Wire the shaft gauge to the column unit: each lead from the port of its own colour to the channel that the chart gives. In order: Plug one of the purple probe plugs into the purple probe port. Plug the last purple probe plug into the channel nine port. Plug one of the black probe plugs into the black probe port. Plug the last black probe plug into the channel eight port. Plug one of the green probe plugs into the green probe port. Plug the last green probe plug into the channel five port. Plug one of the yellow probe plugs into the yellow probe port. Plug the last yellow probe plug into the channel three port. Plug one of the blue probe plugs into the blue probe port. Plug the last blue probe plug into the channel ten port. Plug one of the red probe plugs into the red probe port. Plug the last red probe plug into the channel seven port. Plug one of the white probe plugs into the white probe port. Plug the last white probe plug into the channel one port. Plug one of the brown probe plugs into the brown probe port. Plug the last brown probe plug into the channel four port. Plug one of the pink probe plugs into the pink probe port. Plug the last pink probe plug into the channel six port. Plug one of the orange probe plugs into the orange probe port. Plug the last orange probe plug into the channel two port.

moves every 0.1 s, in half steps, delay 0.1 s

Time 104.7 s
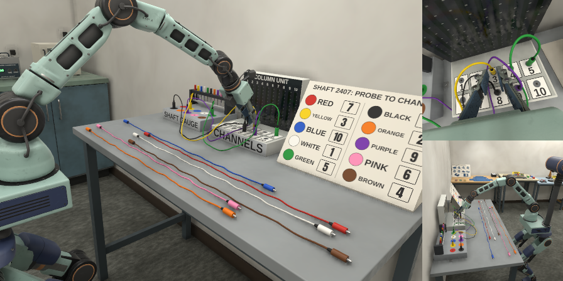C519 R541582538548577542566500425024e438493470

R438418473502504506500
R413418481503512518500
R398434494502520530500
R397456506501526538500
R403470512501530542500
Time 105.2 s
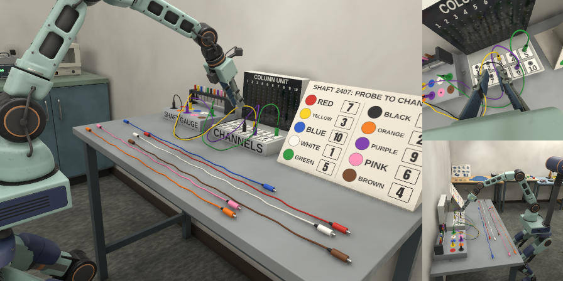C519 R522563533542582540559509420024e421479464

R406480519500532544500
R408488523500532546500
R408492527502532546500
R409498531502530546500
R411502535502530544500
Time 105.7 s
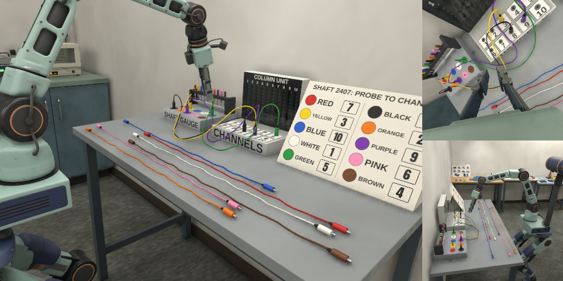C519 R496557538516593533525528407024e414477466

R413506537502530544500
R411510539502532546500
R414512541502532544500
R414516545504530544500
R416516544504530544500
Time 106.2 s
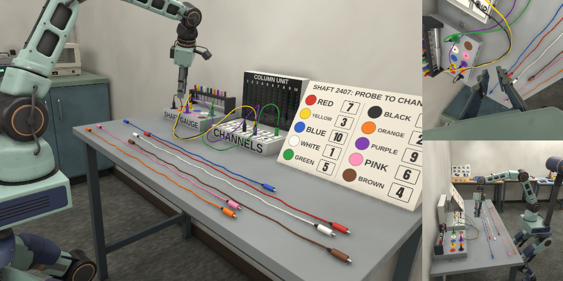C519 R472559547486593534484532407024e414479469

R420518542502530544500e499508516
R418518544504530544500
R418520544505530543500
R416524544502532544500
R414534549503530542500
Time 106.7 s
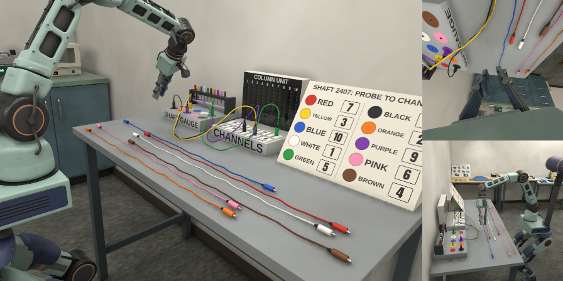C519 R446564560459579546443518420024e414481473

R412546553505528541500
R414562553504522530500
R424574552503514518500
R442578544501506508500
R463574533
